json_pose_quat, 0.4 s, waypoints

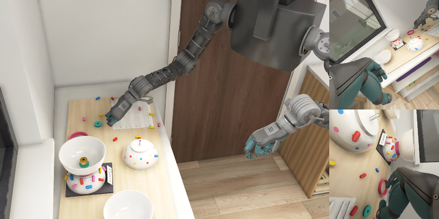R 557 -443 107, 8 -66 -74, 96 26 -14, 21, tips 16 21 107, 17 72 108, 7 43 74, -10 40 67. L 518 242 314, 0 0 -100, -77 64 0, 40, tips 15 -19 125, 23 -74 125, 6 -74 125, -10 -40 66. Base. Camera 1408 492 1183, -62 -46 -63, -62 78 4
{"right": {"position": [0.557, -0.443, 0.107], "rotation": [0.242, 0.547, 0.757, -0.264], "gripper": 0.021, "thumb": [0.016, 0.021, 0.107], "index": [0.017, 0.072, 0.108], "middle": [0.007, 0.043, 0.074], "ring": [-0.010, 0.040, 0.067]}, "left": {"position": [0.518, 0.242, 0.314], "rotation": [0.000, -0.422, 0.907, 0.000], "gripper": 0.040, "thumb": [0.015, -0.019, 0.125], "index": [0.023, -0.074, 0.125], "middle": [0.006, -0.074, 0.125], "ring": [-0.010, -0.040, 0.066]}, "base": [0.000, 0.000, 0.000]}

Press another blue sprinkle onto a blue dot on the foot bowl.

{"right": {"position": [0.507, -0.533, 0.114], "rotation": [0.030, 0.605, 0.767, -0.212], "gripper": 0.022, "thumb": [0.016, 0.022, 0.107], "index": [0.016, 0.072, 0.108], "ring": [-0.010, 0.040, 0.066]}, "left": {"position": [0.518, 0.242, 0.313], "rotation": [0.001, -0.424, 0.905, 0.000], "thumb": [0.015, -0.019, 0.124], "index": [0.024, -0.075, 0.126], "middle": [0.006, -0.075, 0.125], "ring": [-0.010, -0.040, 0.067]}}
